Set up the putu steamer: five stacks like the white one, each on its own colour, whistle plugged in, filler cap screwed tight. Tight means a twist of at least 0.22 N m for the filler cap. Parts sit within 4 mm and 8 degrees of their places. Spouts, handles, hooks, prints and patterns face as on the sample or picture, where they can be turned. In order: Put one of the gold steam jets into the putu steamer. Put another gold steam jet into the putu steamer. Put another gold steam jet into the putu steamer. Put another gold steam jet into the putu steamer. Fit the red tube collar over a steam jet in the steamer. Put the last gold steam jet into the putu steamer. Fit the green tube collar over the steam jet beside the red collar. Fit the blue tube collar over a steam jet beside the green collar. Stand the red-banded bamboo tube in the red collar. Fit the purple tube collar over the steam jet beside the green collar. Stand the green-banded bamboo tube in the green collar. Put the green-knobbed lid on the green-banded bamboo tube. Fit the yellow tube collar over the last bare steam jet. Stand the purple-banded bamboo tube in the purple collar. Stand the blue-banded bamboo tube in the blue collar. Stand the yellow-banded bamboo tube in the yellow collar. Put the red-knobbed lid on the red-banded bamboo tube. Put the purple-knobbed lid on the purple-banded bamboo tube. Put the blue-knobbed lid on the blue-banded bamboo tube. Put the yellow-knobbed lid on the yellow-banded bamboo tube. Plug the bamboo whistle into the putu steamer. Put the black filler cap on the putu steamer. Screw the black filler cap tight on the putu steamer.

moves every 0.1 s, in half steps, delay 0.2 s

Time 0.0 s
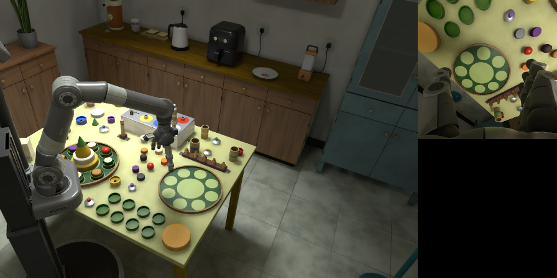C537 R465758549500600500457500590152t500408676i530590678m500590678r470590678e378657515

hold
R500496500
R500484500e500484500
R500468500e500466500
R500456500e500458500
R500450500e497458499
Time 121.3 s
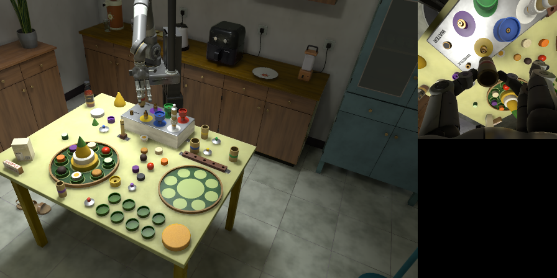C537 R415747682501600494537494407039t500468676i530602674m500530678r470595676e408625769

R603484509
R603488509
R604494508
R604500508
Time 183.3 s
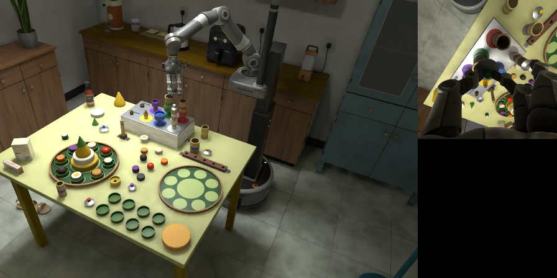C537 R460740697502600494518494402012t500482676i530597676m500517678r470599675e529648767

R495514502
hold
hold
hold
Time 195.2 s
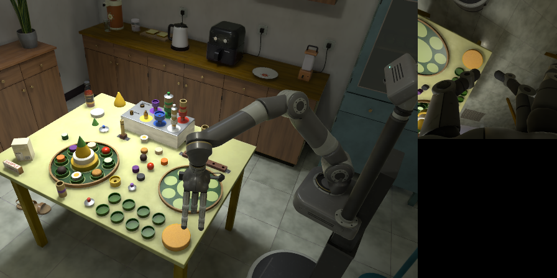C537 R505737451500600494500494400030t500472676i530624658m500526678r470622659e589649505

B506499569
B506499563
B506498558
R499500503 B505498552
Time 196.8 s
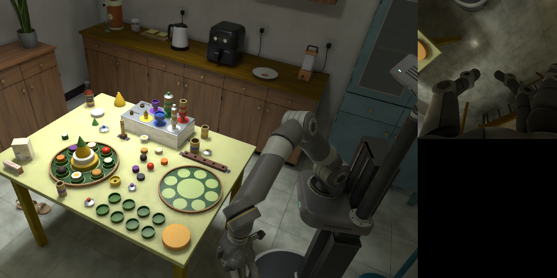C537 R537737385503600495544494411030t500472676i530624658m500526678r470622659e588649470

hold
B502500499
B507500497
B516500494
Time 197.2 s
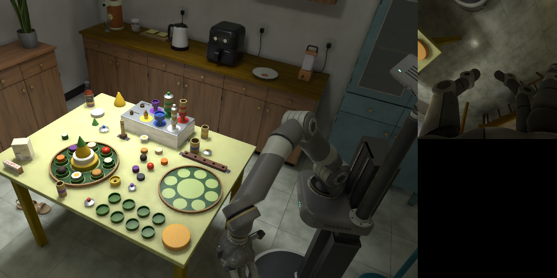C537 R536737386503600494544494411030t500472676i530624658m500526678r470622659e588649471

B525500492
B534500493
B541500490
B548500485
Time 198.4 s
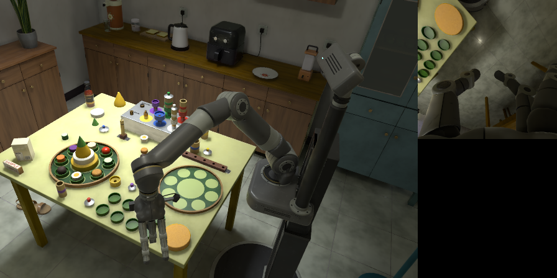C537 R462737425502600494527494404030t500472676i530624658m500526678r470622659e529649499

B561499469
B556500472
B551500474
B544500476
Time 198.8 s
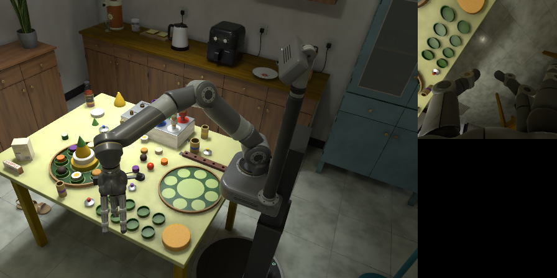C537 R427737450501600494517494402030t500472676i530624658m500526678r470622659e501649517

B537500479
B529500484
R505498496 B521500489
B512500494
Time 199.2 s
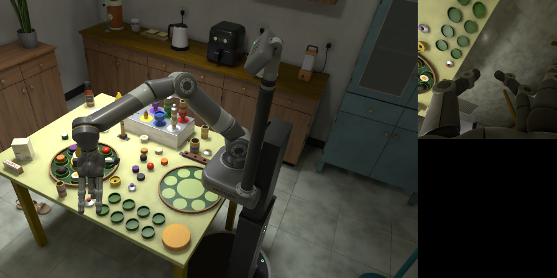C537 R405737469501600494511494401030t500472676i530624658m500526678r470622659e483649531

hold
hold
hold
hold
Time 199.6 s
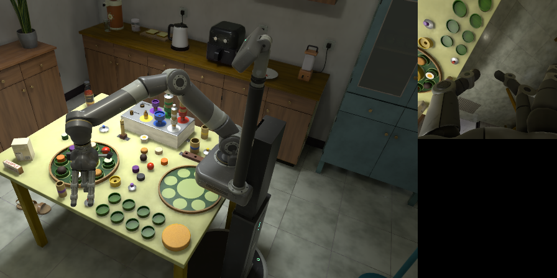C537 R398737475501600494508494401030t500472676i530624658m500526678r470622659e478649535

hold
hold
hold
R501510513500504500500
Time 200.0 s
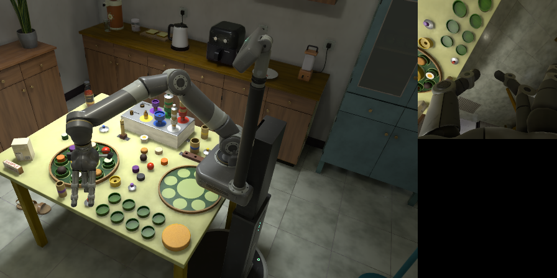C537 R399737475501600494508494401030t500472676i530624658m500526678r470622659e478649535

R499520527500506500500t500496500m500504500
R498534545499510503500t500487500m500513500
R498546560499516503500t500479500m500521500
R500554574501520502500
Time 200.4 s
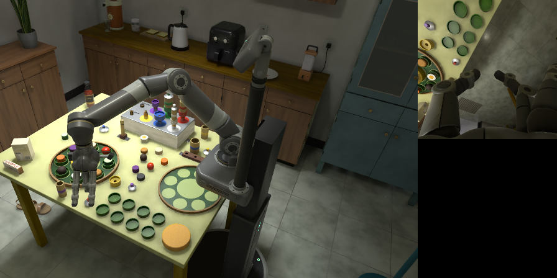C537 R399740478500600494506494400032t500472676i530624658m500526678r470622659e478649537

R500560583501522502500
R499564586500522504500
R497564587500522504500
R497562587502522504500
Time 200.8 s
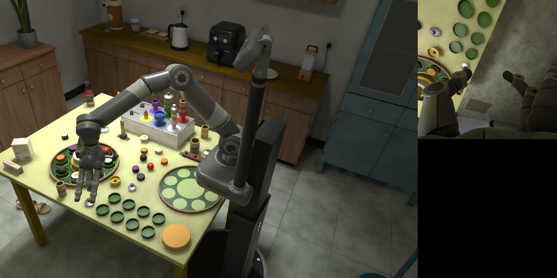C537 R398750491498600494494494400068t500454676i530624658m500545678r470622659e480647544

R499562586501522502500
R499562586501522502500
R498562589502524504500
R499560586502524504500
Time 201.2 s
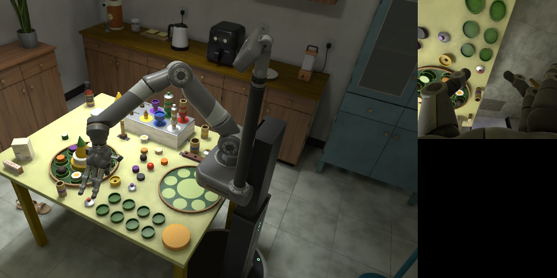C537 R398766512494600495475494403073t500451676i530624658m500547678r470622659e480648551

R498560584502522504500
R497562587502522504500
R499562586502522504500
R499562586502522504500
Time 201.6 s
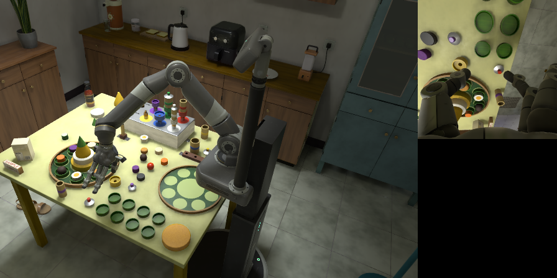C537 R397780532491600497458494409073t500451676i530624658m500547678r470622659e478651557

R499564581502522504500
R499562571503518503500
R498556555503514503500
R499546533501508502500
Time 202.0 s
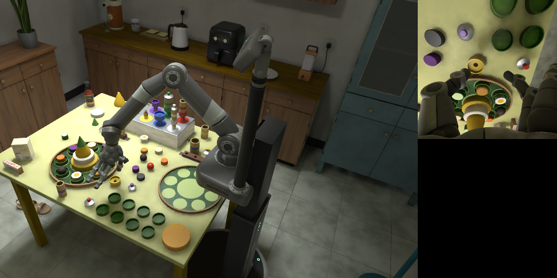C537 R397794551489599500443494418073t500451676i530624658m500547678r470622659e474657564

R500534515501504502500
R500516504
R502504499
hold
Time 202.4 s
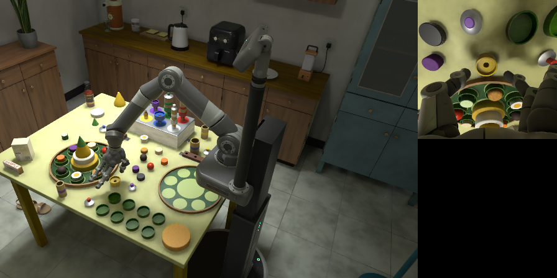C537 R396805559488599502437494423073t500451676i530624658m500547678r470622659e470663566

hold
R499510498
R499522498t500501500m500499500r500502498
R498532501t500504500i500499500m500494500r500501499
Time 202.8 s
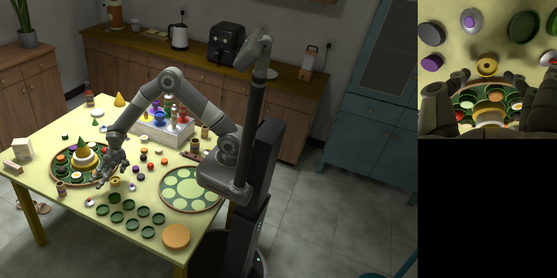C537 R397805560488599502437494423073t500451676i530624658m500547678r470622659e470663566

R498536501i500501499m500497500r500502498
R500532500t500505500m500495500r500503497
R500522500t500505500m500495500
R500512500t500505500m500495500
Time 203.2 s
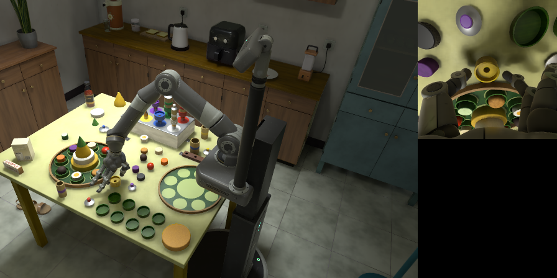C537 R396812559488599502437494422067t500453676i530621660m500543678r470621660e467667566

R500502500t500505500m500495500
Rt500505500m500495500
Rt500501500m500499500
Rt500503500i500501499m500495499r500503497
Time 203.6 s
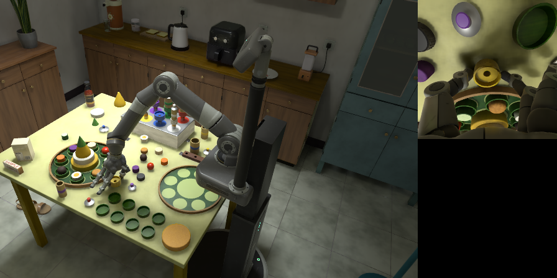C537 R396815559488599502437494423057t500459676i530623659m500539678r470621660e466669566

Rt500506499i500498502m500489498r500499500
R500498500t500509498i500493506m500485497r500495504
R501486502i500491507m500487497r500494505
R501470506t500510498i500490507m500486497r500495504
R504456524i500493505r500496503
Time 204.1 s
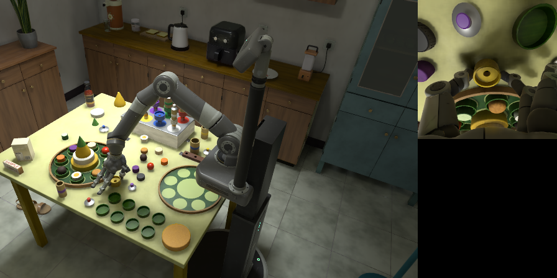C537 R396814559488599502437494423054t500460676i530619662m500537678r470615666e466669566

R509450544i500492505
R513448569i500492505r500497502
R518448584
R517450593i500494503
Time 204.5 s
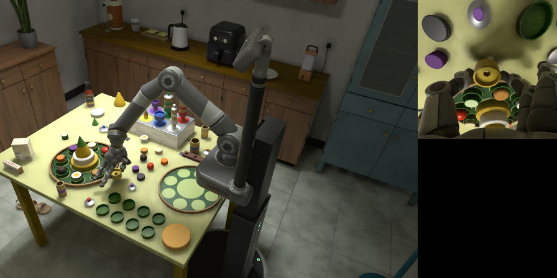C537 R397805566488599502437494422054t500460676i530608670m500537678r470610669e471663569

R516454596
R518456599499502498500i500495502r500498501
R518456599i500495502
R518456599i500495502r500498501
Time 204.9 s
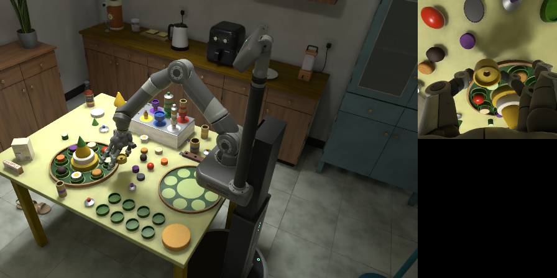C537 R401794587488599502437494423054t500460676i530601674m500537678r470608670e481658579

R519460597r500497502
R517460597
R518460599
R519462601
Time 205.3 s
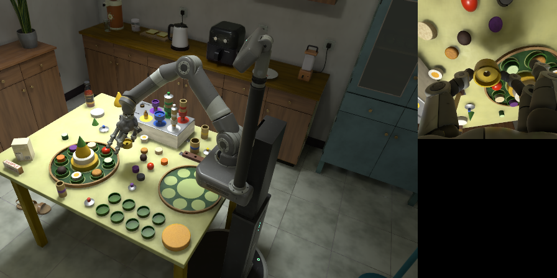C537 R405784609488599502437494423054t500460676i530596676m500537678r470605672e489656588

R519464601
R518466599
R518466599
R519468601
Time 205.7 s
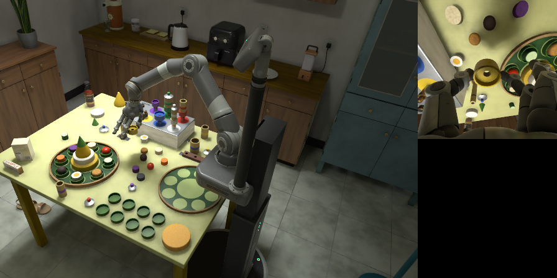C537 R409776632488599502437494423054t500460676i530595676m500537678r470604673e496657596

R519470601500502500500
R519474603
R520478605
R519484603
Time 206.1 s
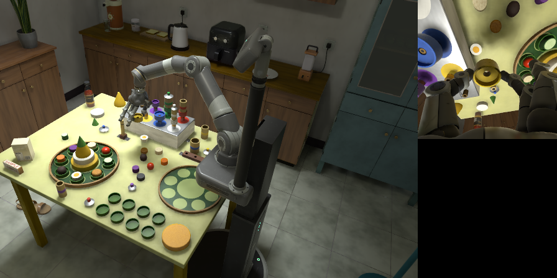C537 R414769654488599501436493423054t500460676i530595676m500537678r470604673e499662603

R519492601
R515502588
R510512568503502501500
R508520542
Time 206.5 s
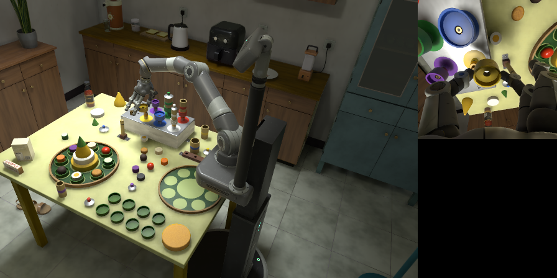C537 R418766677488599501436493423054t500460676i530595676m500537678r470604673e498673611

R503522523
R501514508
hold
hold
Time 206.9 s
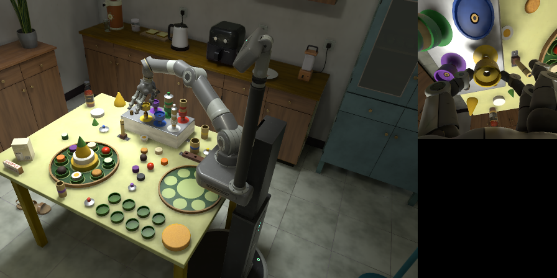C537 R419771685488599502435494424054t500460676i530595676m500537678r470604673e496682615

hold
R497508499502500499500
R499518498
R499518498
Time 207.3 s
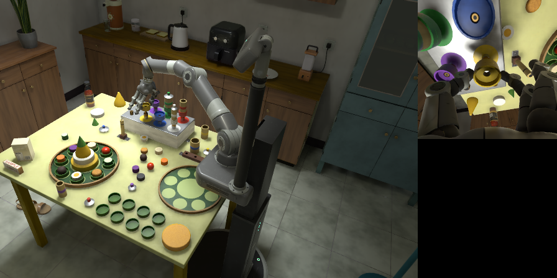C537 R419771685488599502435494424054t500460676i530595676m500537678r470604673e496682615

R500514500
R500512500
R499512498
R501512497
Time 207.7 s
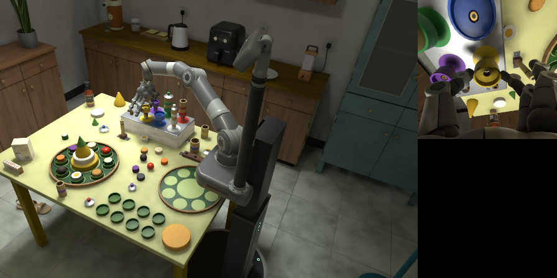C537 R419775685488599503435495424054t500460676i530595676m500537678r470604673e496683615

R502512499
R501510502
R500510500
hold
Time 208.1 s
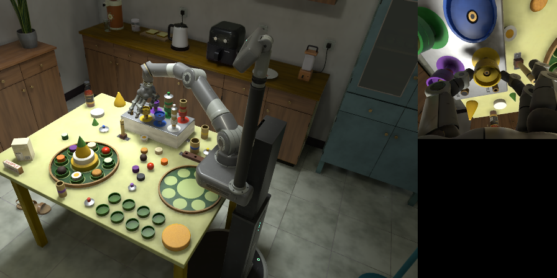C537 R419778685488599503435495424054t500460676i530595676m500537678r470604673e496684616

hold
hold
Rt500507499m500489498r500501499
R500500500t500502500m500496500r500501500
Rt500499500m500501500r500501500
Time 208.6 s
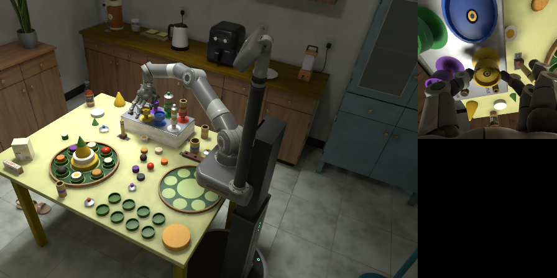C537 R419778685488599503435495424054t500460676i530595676m500537678r470604673e496685616

R500496500t500498500m500502500
R499484498t500497500m500503500r500498501
R496470495t500496500m500504500r500499500
R490460483501500502500t500492500i500514493m500508500r500506496e508474492
R484456468503498501500t500504500i500529481m500497500r500524482e510462487
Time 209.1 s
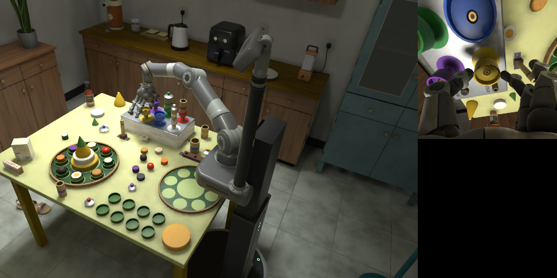C537 R419776685488599503435495424059t500457676i530595676m500540678r470601674e496684616

R473460449503498501500t500505499i500525483m500493499r500524482e505454476
R462468429502498504500t500503500i500516488m500497500r500519485e499450468
R454478416502498504500t500501500m500498500e495452463
R451484410503500503500t500504500i500500501m500494499r500505495
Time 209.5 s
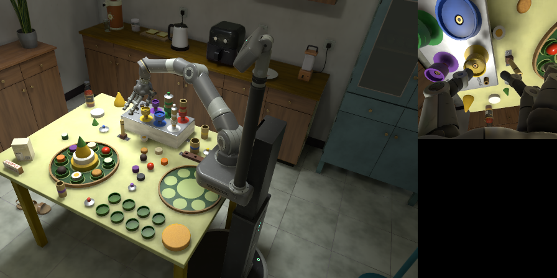C537 R414767676487599504436495423057t500458676i530621660m500538678r470616664e497676612

R450490408503498503500t500503500i500500499m500499500r500505496
R450494406502498505500t500503499i500499500m500496499r500504497
R450498406502498505500t500501500i500503497m500502500r500503497
R450498406502498504500i500503497r500503497
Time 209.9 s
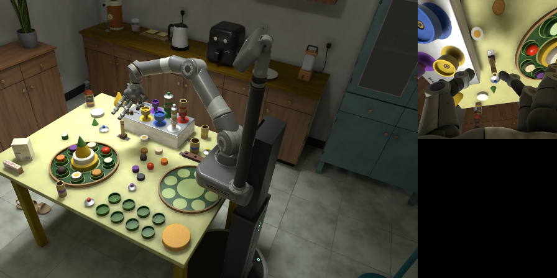C537 R403764656484598507437495422052t500460676i530622660m500535678r470620661e495666604

R450500406502498504500i500503497
R450502408502498505500i500503497
R450504408502498505500i500503497
R450504408504498505500i500503497
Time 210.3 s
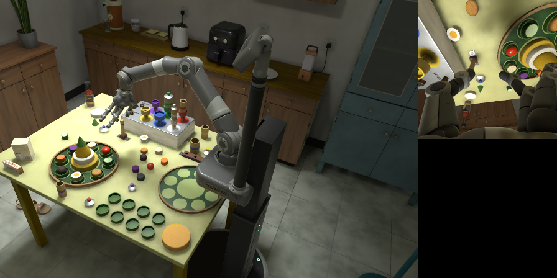C537 R392764635480598509438495421053t500461676i530619662m500537678r470624658e491660595

R449506409504498505500
R448506407502496505500i500506494
R450508408
R451510410502498504500
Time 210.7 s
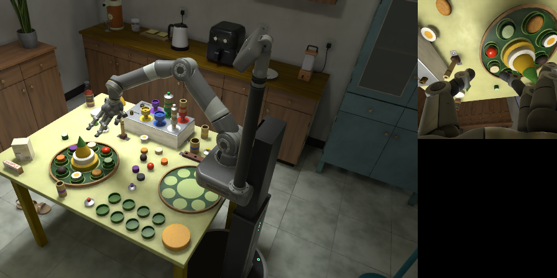C537 R380765615477597511440495420053t500461676i530617663m500537678r470624657e485658586

R450512408504498505500
R450514406504498505500
R450514408502498505500e467516460
R451516410502498505500e467520460
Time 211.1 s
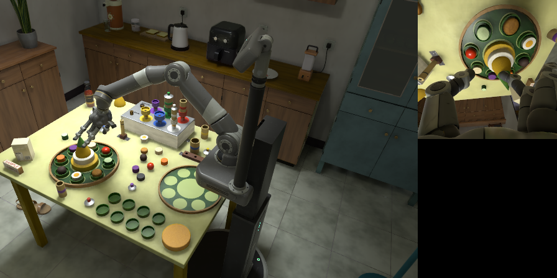C537 R369768594474596513441495419053t500461676i530619662m500537678r470624657e477659576

R449516411504498505500e464522455
R450520408504498505500e463526451
R450522408502498505500e464530448
R452526412502496505500
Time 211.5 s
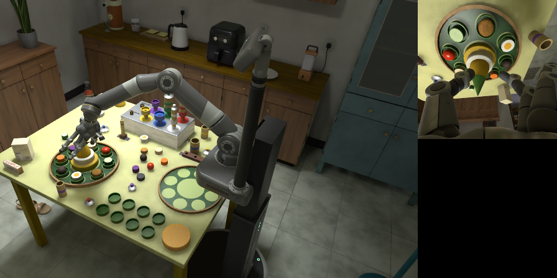C537 R358771574471594515442495419053t500461676i530619662m500537678r470624657e469664566

R452528412502496505500
R452530412502498505500
R453536414503498507500
R455542417
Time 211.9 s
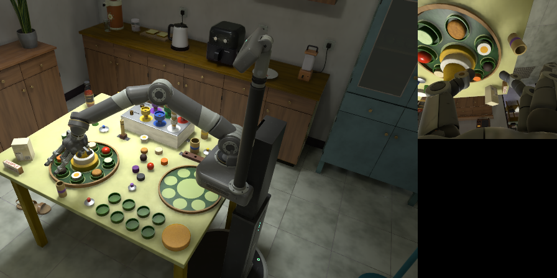C537 R347777554467593516444495417053t500461676i530619662m500537678r470624657e461672555

R462544429502498505500
R469544444
R480538465502498504500
R491530484
